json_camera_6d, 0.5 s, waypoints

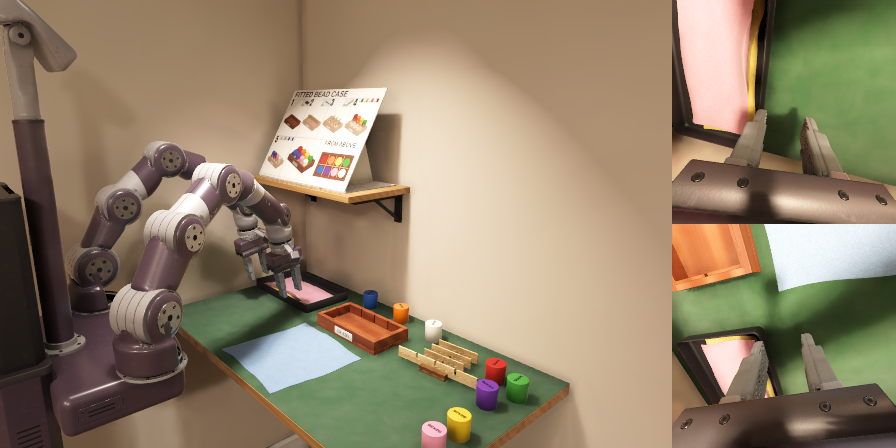R -130 185 1413, 14 93 35, -77 32 -55, 40. L -242 151 1547, 15 92 35, -77 33 -54, 40. Base. Camera 613, 0 -97 -24
{"right": {"position": [-0.130, 0.185, 1.413], "rotation": [0.621, 0.191, -0.760, -0.772, 0.321, -0.549], "gripper": 0.040}, "left": {"position": [-0.242, 0.151, 1.547], "rotation": [0.620, 0.191, -0.761, -0.770, 0.333, -0.544], "gripper": 0.040}, "base": [0.000, 0.000, 0.000]}

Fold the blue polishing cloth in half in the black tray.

{"right": {"position": [-0.125, 0.215, 1.319], "rotation": [0.598, 0.189, -0.779, -0.799, 0.217, -0.560], "gripper": 0.040}, "left": {"position": [-0.234, 0.181, 1.457], "rotation": [0.598, 0.188, -0.779, -0.798, 0.228, -0.557], "gripper": 0.040}, "base": [0.000, 0.000, 0.000]}
